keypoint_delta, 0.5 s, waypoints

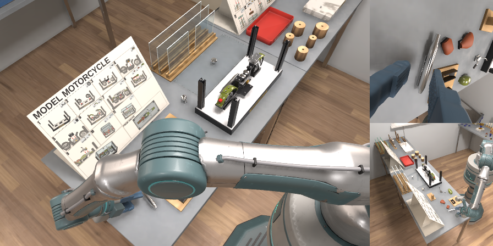R -165 890 325, 49 76 43, 57 -65 50, 34. Base. Camera 1706, -2 83 55, 100 2 0

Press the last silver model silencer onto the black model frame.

R521535519510491508492512492 B500500500
